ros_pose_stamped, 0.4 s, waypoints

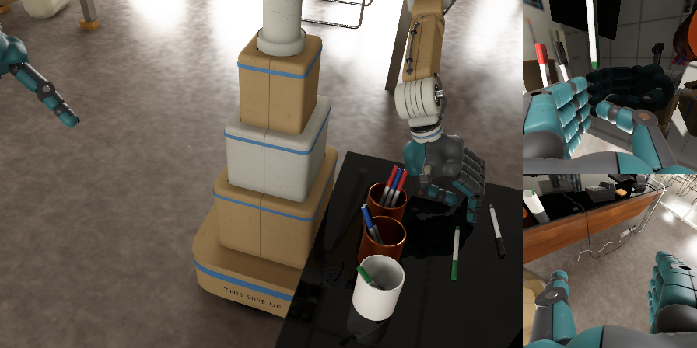R 592 -314 247, 54 55 -64, 78 -61 13, 156, tips 0 -96 181, 43 93 184, 14 93 184, -14 93 184, -43 93 184. L 255 474 8, 1 43 -90, 0 -90 -43, 16, tips 0 -10 166, 43 -53 184, 14 -53 184, -14 -53 184, -43 -53 184. Camera 1067 342 744, -69 -26 -68, -35 94 0
right_pose: {position: {x: 0.5921, y: -0.3145, z: 0.2474}, orientation: {x: -0.802, y: -0.420, z: -0.404, w: 0.133}}
right_gripper: {position: 0.1564}
right_thumb: {thumb_x: 0.0000, thumb_y: -0.0958, thumb_z: 0.1806}
right_index: {index_x: 0.0427, index_y: 0.0928, index_z: 0.1837}
right_middle: {middle_x: 0.0142, middle_y: 0.0928, middle_z: 0.1837}
right_ring: {ring_x: -0.0142, ring_y: 0.0928, ring_z: 0.1837}
right_little: {little_x: -0.0427, little_y: 0.0928, little_z: 0.1837}
left_pose: {position: {x: 0.2545, y: 0.4743, z: 0.0081}, orientation: {x: -0.975, y: 0.004, z: -0.006, w: 0.222}}
left_gripper: {position: 0.0163}
left_thumb: {thumb_x: 0.0000, thumb_y: -0.0104, thumb_z: 0.1655}
left_index: {index_x: 0.0427, index_y: -0.0525, index_z: 0.1838}
left_middle: {middle_x: 0.0142, middle_y: -0.0525, middle_z: 0.1838}
left_ring: {ring_x: -0.0142, ring_y: -0.0525, ring_z: 0.1838}
left_little: {little_x: -0.0427, little_y: -0.0525, little_z: 0.1838}

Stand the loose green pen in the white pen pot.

right_pose: {position: {x: 0.5923, y: -0.3135, z: 0.2477}, orientation: {x: -0.802, y: -0.420, z: -0.404, w: 0.132}}
left_pose: {position: {x: 0.2939, y: 0.4955, z: 0.0228}, orientation: {x: -0.982, y: 0.004, z: -0.004, w: 0.190}}
left_gripper: {position: 0.0156}
left_thumb: {thumb_x: 0.0000, thumb_y: -0.0109, thumb_z: 0.1658}
left_index: {index_x: 0.0427, index_y: -0.0522, index_z: 0.1838}
left_middle: {middle_x: 0.0142, middle_y: -0.0522, middle_z: 0.1838}
left_ring: {ring_x: -0.0142, ring_y: -0.0522, ring_z: 0.1838}
left_little: {little_x: -0.0427, little_y: -0.0522, little_z: 0.1838}
